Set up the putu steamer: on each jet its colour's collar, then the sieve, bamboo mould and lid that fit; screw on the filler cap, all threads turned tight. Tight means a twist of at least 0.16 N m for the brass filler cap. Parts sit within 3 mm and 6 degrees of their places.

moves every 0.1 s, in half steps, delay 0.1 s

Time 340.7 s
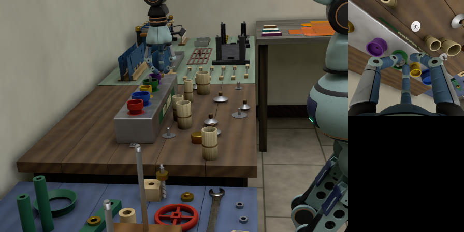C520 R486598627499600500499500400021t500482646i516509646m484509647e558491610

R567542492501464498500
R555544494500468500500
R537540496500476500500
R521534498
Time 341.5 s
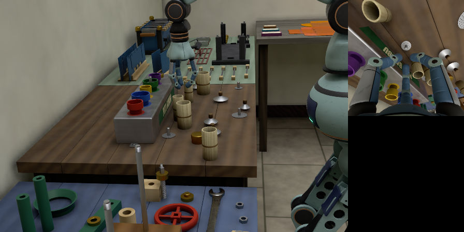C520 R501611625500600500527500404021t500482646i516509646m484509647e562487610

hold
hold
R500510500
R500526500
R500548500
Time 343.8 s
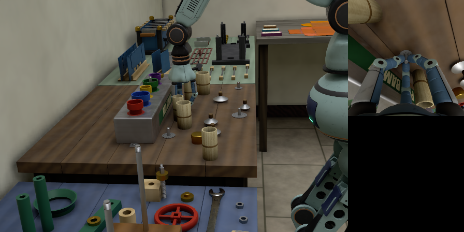C520 R501630625500600500527500404007t500489647i510506647m490505648e553498612

Rt500512493i484491489m517491488
R500494500t500513493i483491489m517490488
R500482500m516491489
R500462500500506500500
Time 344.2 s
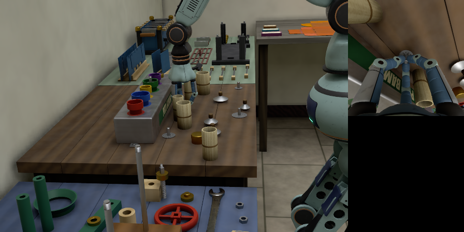C520 R501629625500600500527500404005t500490646i509505646m492504646e553498612

R499438502498518499500
R492418508498528499500
R483406514500532500500
R469410526501534498500
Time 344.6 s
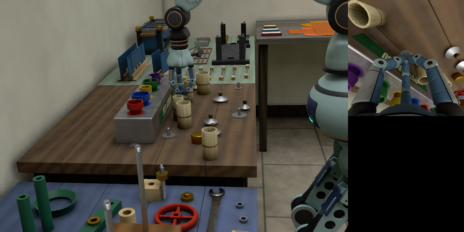C520 R500614626500600500513500401005t500490646i509505646m492505646e559491611

R457418538501536498500
R445438550500536500500
R434454561500538500500
R432470560500534500500
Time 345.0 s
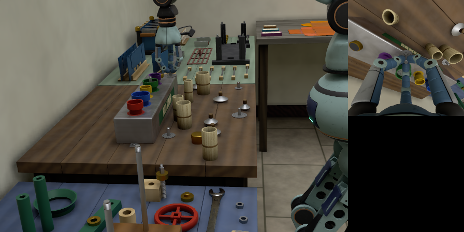C520 R490598635500600500485500401005t500490646i509505646m492505646e561489613

R439482554500528500500
R453492543500520500500
R471502526
R485506513
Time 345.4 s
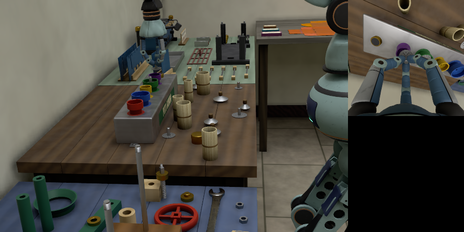C520 R478595646501600500467500405005t500490646i509505646m492505646e554499618

hold
R498502499
hold
R500502500
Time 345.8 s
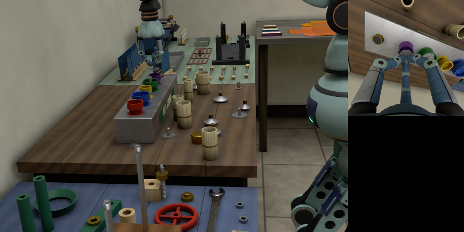C520 R477595647500600500467500405005t500490646i509505646m492505646e553501619

hold
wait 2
R500510500
R500520500
R498522499i484490489
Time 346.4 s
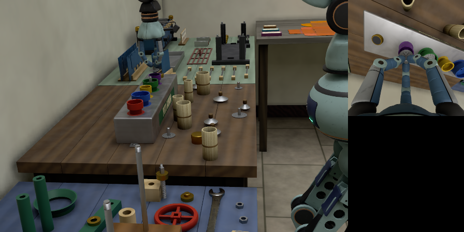C520 R477597647500600500468500405005t500490646i509505646m492505646e553502619

R498520499
R500520500
R502520501
R500516500
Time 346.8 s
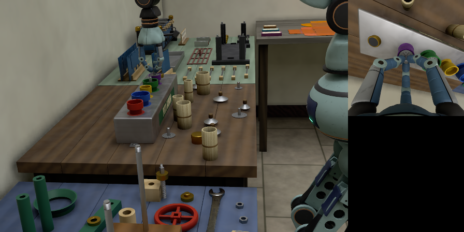C520 R477602647500600500468500405005t500490646i509505646m492504646e552504620

R500514500
hold
R500502500
hold
